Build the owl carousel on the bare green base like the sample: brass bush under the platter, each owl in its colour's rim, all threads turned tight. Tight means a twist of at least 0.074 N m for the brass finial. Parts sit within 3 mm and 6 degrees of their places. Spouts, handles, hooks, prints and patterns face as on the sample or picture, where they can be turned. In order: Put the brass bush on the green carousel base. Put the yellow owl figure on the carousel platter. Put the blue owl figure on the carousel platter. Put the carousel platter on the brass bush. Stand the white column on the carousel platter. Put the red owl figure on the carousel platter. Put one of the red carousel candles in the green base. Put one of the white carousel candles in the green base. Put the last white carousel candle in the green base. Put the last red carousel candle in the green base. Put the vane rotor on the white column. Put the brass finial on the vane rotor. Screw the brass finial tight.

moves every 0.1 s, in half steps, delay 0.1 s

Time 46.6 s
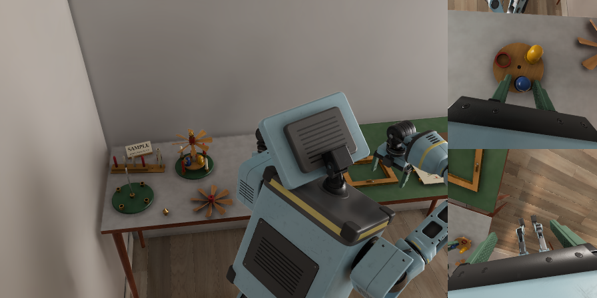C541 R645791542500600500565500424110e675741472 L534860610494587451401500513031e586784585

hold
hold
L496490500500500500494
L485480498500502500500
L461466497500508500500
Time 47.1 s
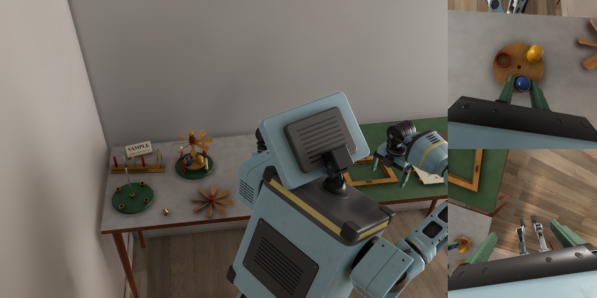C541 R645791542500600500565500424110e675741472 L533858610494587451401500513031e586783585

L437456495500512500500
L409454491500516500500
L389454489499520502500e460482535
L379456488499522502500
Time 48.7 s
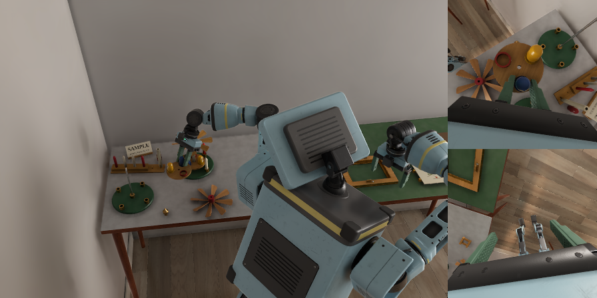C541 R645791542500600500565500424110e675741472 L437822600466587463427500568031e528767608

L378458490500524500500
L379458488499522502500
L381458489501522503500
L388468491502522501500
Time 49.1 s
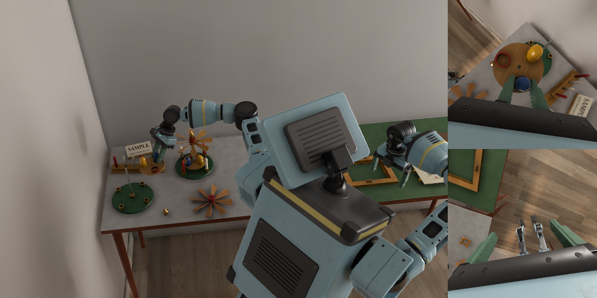C541 R645791542500600500565500424110e675741472 L410813598461587469439501579031e505763605

L402480491500520500500
L427496496499514502500
L453510499501510503500
L478516502
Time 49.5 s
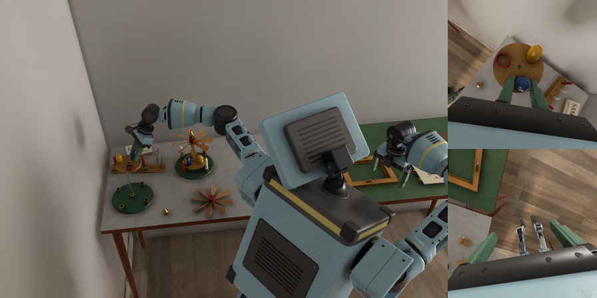C541 R644791542500600500565500424110e675741472 L391810596457587474450501587031e490765599

L495514502
hold
L502502501
hold
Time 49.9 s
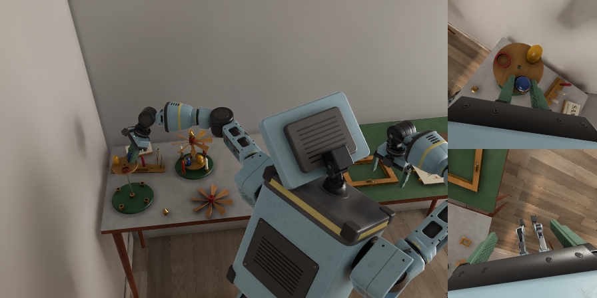C541 R645791542500600500565500424110e675741472 L389813596456586475451500587031e490765599

L500500500
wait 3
L502502501501500498500
L502506501
L501512503
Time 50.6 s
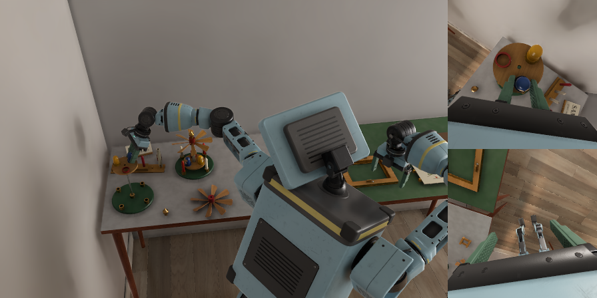C541 R645791542500600500565500424110e675741472 L389813596457587476451500587031e489765598

L501518503500502500500
L500520500
L500520500
L500526500
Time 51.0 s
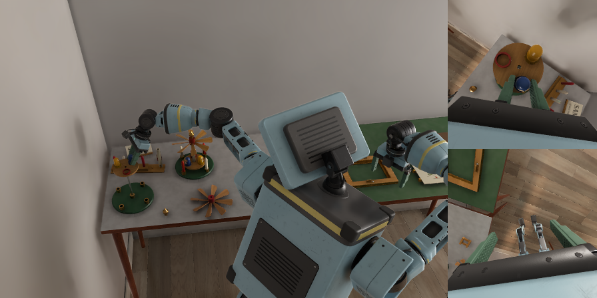C541 R645791542500600500565500424110e675741472 L389817596457587476452500588031e489766599

L500538500
L500556500
L500572500
L499580497
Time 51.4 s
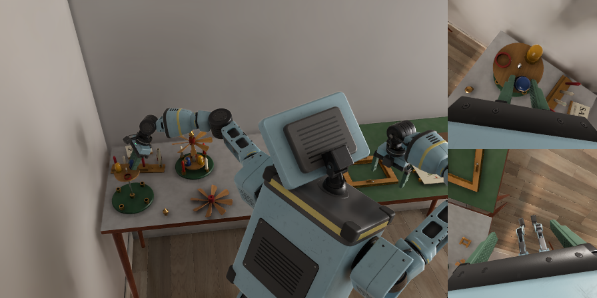C541 R645791542500600500565500424110e675741472 L389827597457587476452500588031e488768598

L500584500
L500584500
L500582500
L500570500
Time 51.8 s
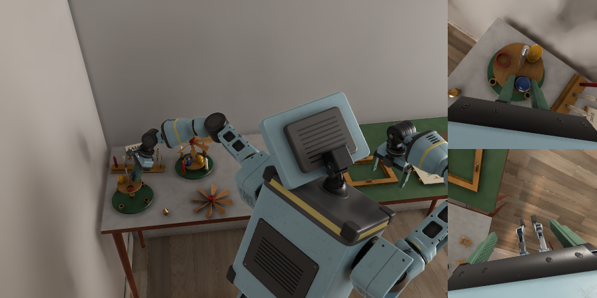C541 R645791542500600500565500424110e675741472 L389846596457587476452500588031e484772596

L500556500501498498500
L501536498
L500518500500500500500
L500508500
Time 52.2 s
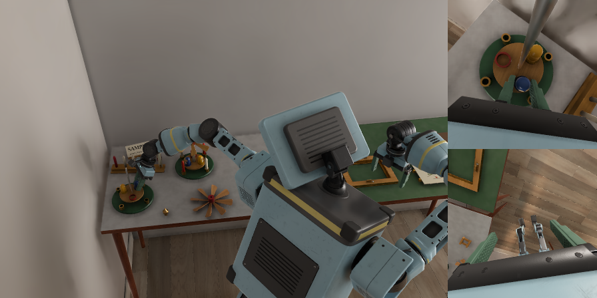C541 R645791542500600500565500424110e675741472 L390856596458587476452500587031e480775593

hold
hold
hold
hold
L500498500500500500515
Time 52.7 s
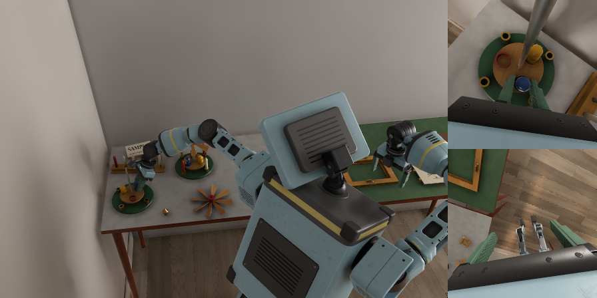C541 R645791542500600500565500424110e675741472 L390857596457587476452501588031e480775593

hold
hold
hold
L502498501
L507488504
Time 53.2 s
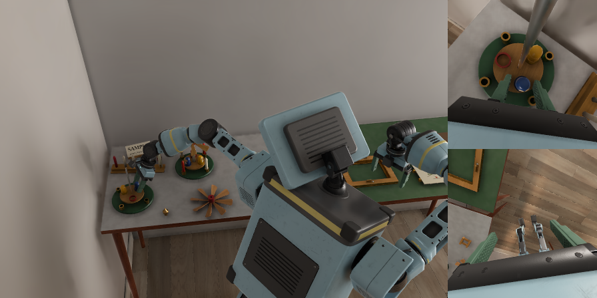C541 R645791542500600500565500424110e675741472 L390857597457587476452500588046e480775593

L514474508500500500494
L528452515500496500500
L545434522501490498500
L565422531503476495500
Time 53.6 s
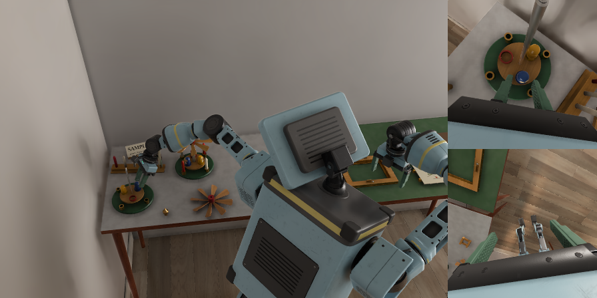C541 R645791542500600500565500424110e675741472 L396847600459588475449500586040e488771598

L583420537504460493500e566482530
L596426542508446490500
L604434544510436490500
L606436545512430491500
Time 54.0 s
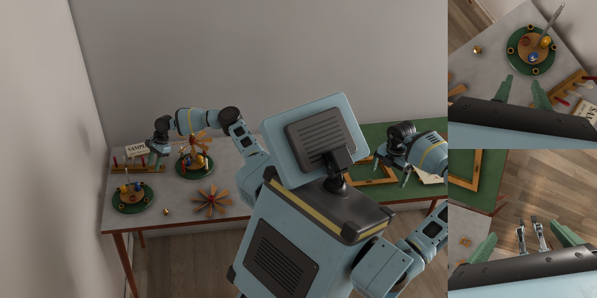C541 R645791542500600500565500424110e675741472 L415831608475591468421500561040e501766604

L606436547511428492500
L608436548513426493500
L607436550515426494500
L606438552515428497500
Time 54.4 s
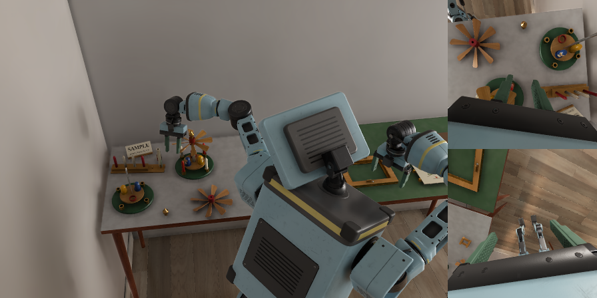C541 R645791542500600500565500424110e675741472 L438816619496595470401500512040e511760606

L606442552514428499500
L610450554513428501500
L610460557514428503500
L613468560513430505500
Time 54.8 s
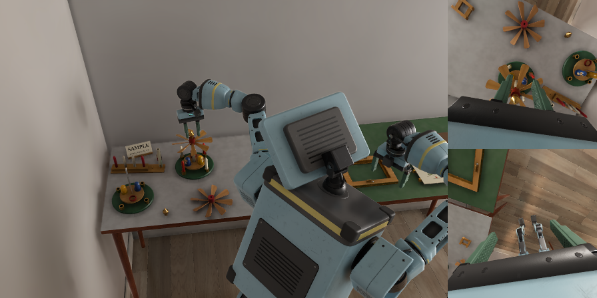C541 R645791542500600500565500424110e675741472 L462805631508598482409500459040e526754606

L613474560512430507500
L612478558511428509500
L612478558509428509500
L609480558508430511500
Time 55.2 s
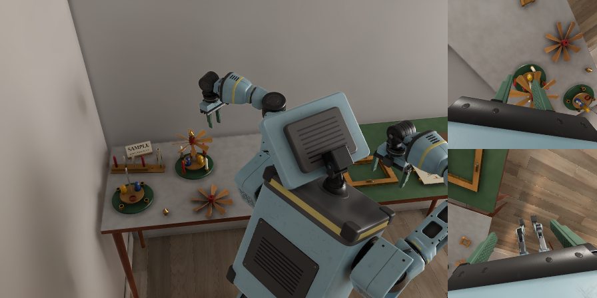C541 R645791542500600500565500424110e675741472 L486799644507600495443500418040e546753604

L602486554505434512500
L583496544504444509500
L562506532502458508500
L536512518502476505500
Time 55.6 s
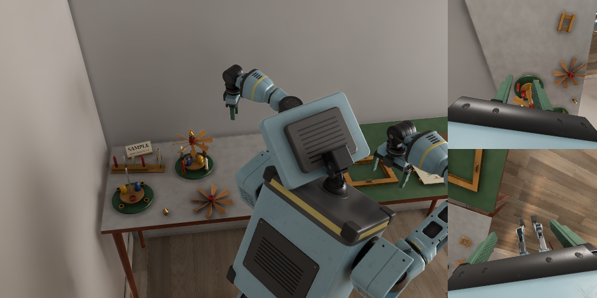C541 R645791542500600500565500424110e675741472 L505798653500600500481500402040e559756601

L516514509502490501500
L503510502500496500500
hold
hold
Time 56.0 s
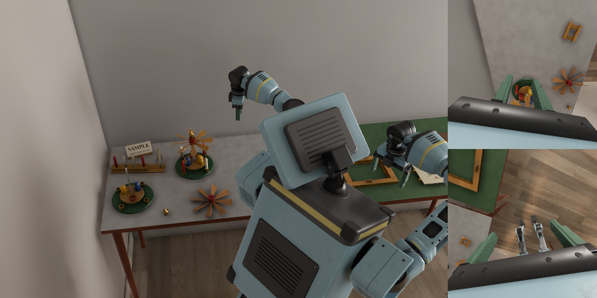C541 R645791542500600500565500424110e675741472 L507800654499600500485500401040e561758600

hold
B501501503
B505505513
B511510527
R499502506500500500500 B516516541
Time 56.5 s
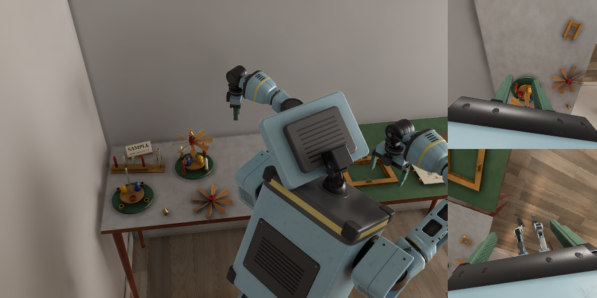C541 R642791548500600500568500427110e675741479 L500800654499600500489500401040e556758603

R499502506 B521521552
B524525562
B527527569
B528529572
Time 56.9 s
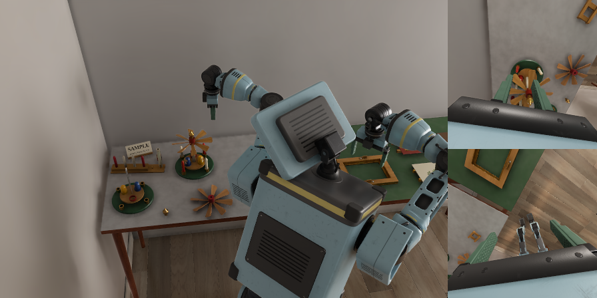C541 R627791576500600500580500440110e672741514 L468800656499600500507500400040e532758615

B528529573
B527528571
B525526566
B522523558
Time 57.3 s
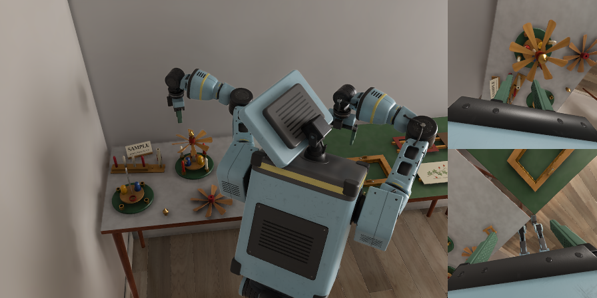C541 R602792606500600500591500459110e659741554 L430800649500600499529500404040e502758623

B518519549
L502498499 B514514537
B509509523
hold
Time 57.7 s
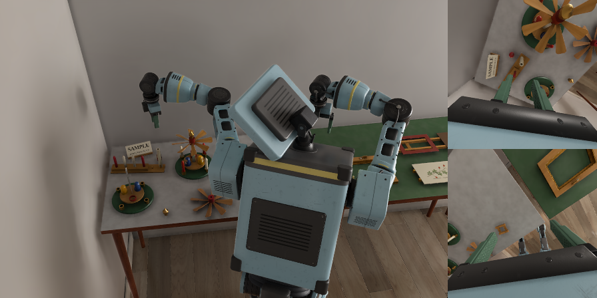C541 R586792619500600500595500470110e649741575 L410800642500600499540499408040e484758624

hold
hold
hold
hold
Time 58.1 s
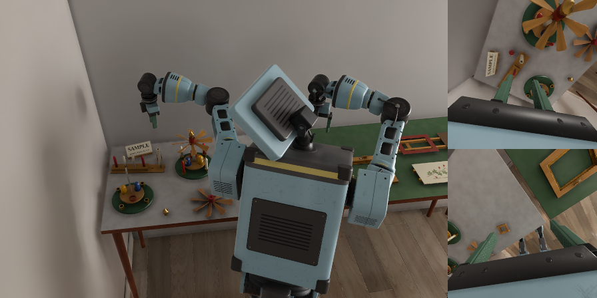C541 R586791618500600500595500470110e649741575 L410800642499600499540500408040e484758624

hold
hold
hold
E498500
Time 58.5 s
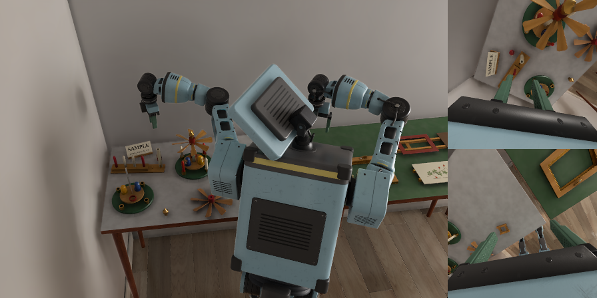C541 R586791619500600500595500470110e649741575 L410800642499600499540500408040e484758624

E483500
E454500
E420500
E390500
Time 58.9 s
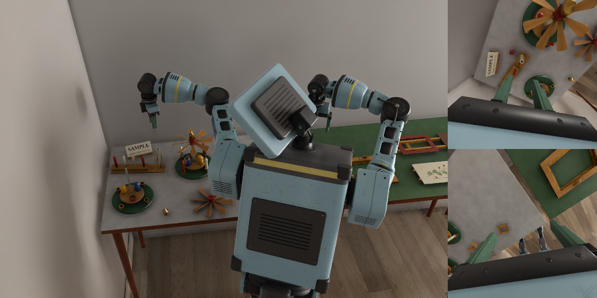C541 R586791619500600500595500470110e649741575 L410800642499600499540500408040e484758624

E373500
E371500
E384500
E412500
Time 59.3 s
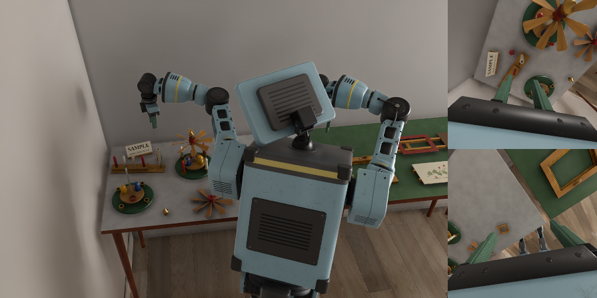C541 R586791619500600500595500470110e649741575 L410800642499600499540500408040e484758624

E447500
hold
hold
hold
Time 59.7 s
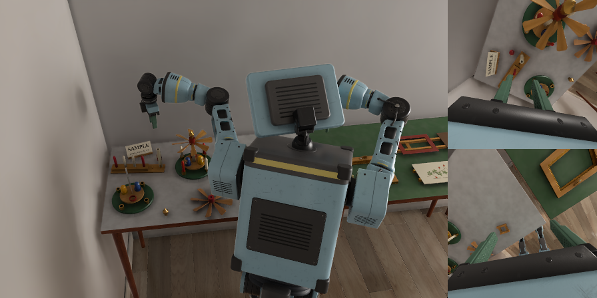C541 R586791619500600500595500470110e649741575 L410800642499600499540500408040e484758624

hold
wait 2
L500514500
L500532500
L502560502
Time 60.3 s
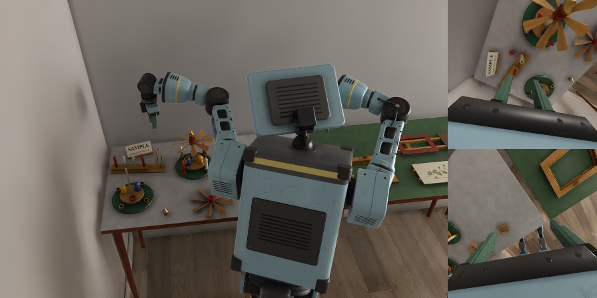C541 R586791619500600500595500470110e649741575 L410802642499600499540500408040e484760624

L502584502
L502604502
L502608502502500498500
L500592500
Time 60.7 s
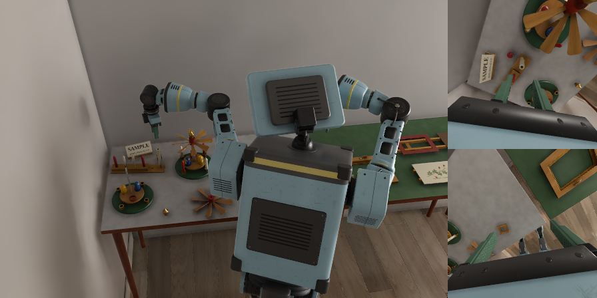C541 R586791619500600500595500470110e649741575 L411822642500600499539500408040e486770626

L500568498
L500540500
L500518502
L500506500
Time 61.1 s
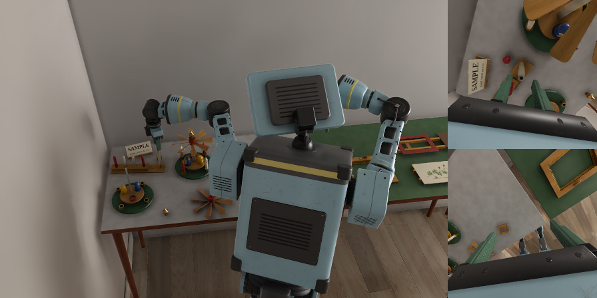C541 R586791619500600500595500470110e649741575 L411834643500600500539500408040e485776626

hold
hold
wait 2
L498508500
L498518502
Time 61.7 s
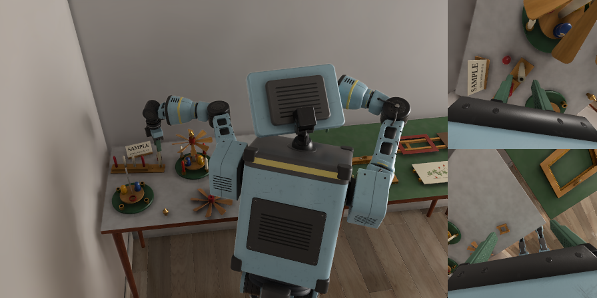C541 R586791619500600500595500470110e649741575 L411835642500600500539500408040e485776626

L498530502
L500536500
L500532500500500502500
L500520500
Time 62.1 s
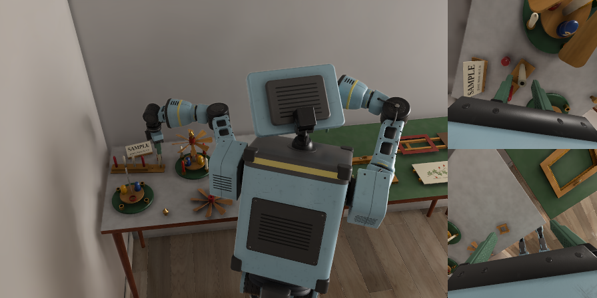C541 R586791619500600500595500470110e649741575 L410841643500600500540500408040e485780625

hold
L500502500500500500473
hold
hold
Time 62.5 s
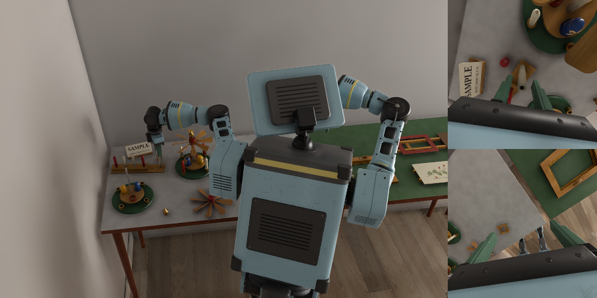C541 R586791619500600500595500470110e649741575 L410843643499600500539500408031e485780625

hold
L498498500
L498486500
L499470496
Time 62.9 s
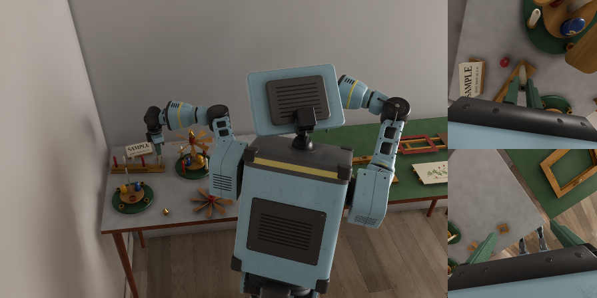C541 R586791619500600500595500470110e649741575 L410843643499600500539500408016e485780625

L495448485500494500500
L487428471500486500500
L476418451500476500500
L468416431498466500500
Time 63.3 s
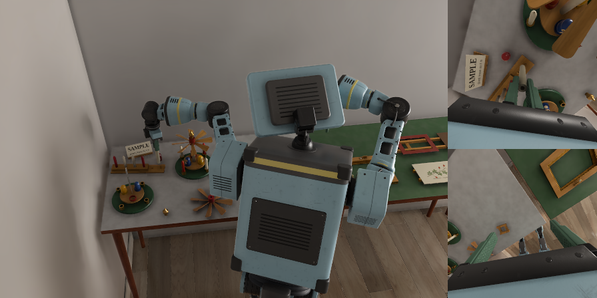C541 R586791619500600500595500470110e649741575 L408830638499600500546501411016e484772625

L460418418498460498500
L457420411500458498500
L455420409500456500500
L455420409500456500500
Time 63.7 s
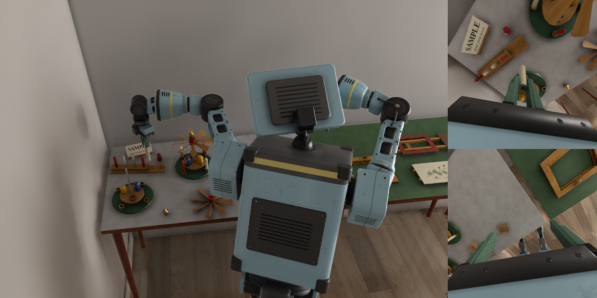C541 R586791619500600500595500470110e649741575 L399812620500600500570500429016e475763623

L458422407500456500500
L457426409500458500500e442452469
Re500500500 L462440420498462500500e451448467
L468458431498466500500e457462470
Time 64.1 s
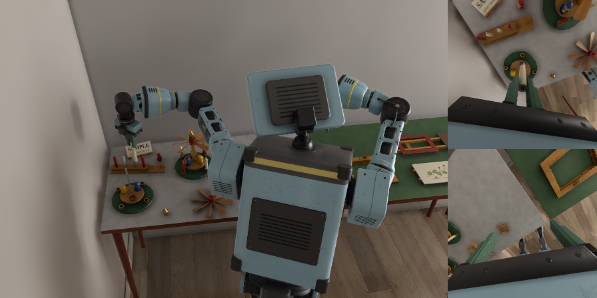C541 R586791619500600500595500470110e649740575 L390796600500600500590500455016e463753616

L476482451500476502500
L485502471500486502500
L492512486
L498512498500498500500
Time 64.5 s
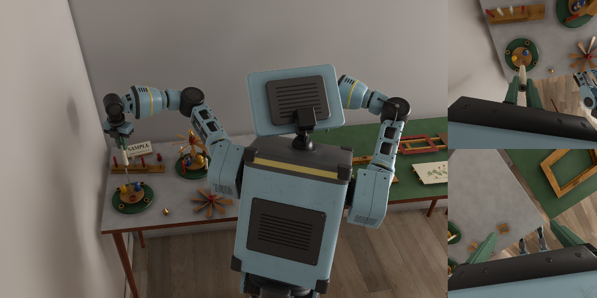C541 R586791619500600500595500470110e649741575 L386793591500600500595500470016e458751614

L500506500
hold
hold
hold
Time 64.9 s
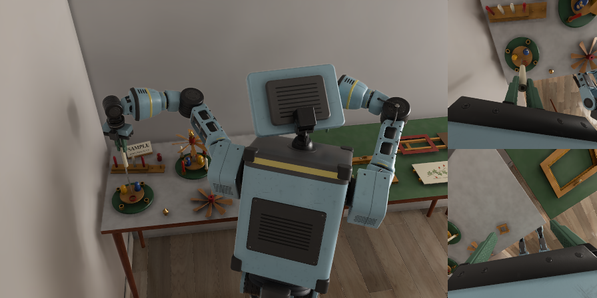C541 R586791619500600500595500470110e649741575 L386794591500600500596500471016e458752614

hold
L498502500
L496506499
L496510499
L496512499
L498516498
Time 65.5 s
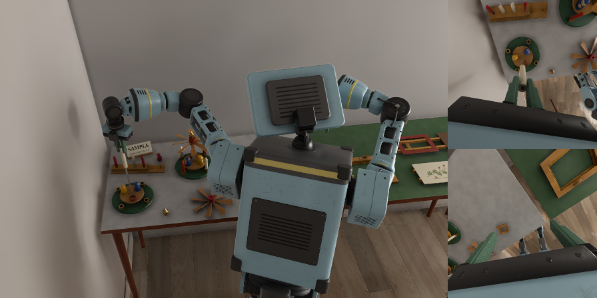C541 R586791619500600500595500470110e649741575 L385796591500600500596500471016e457752614

L498520500
L500524500
L500530500
L500546500
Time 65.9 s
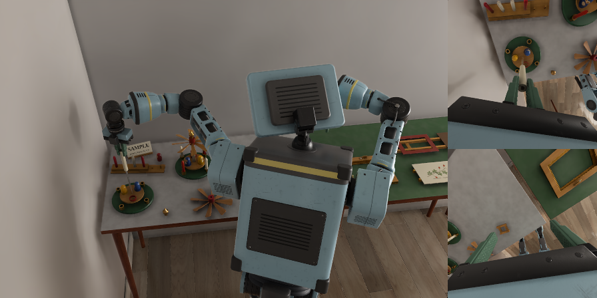C541 R586791619500600500595500470110e649741575 L385801590500600500596500471016e457754614

L500562500
L500576500
L500584500
L500586500
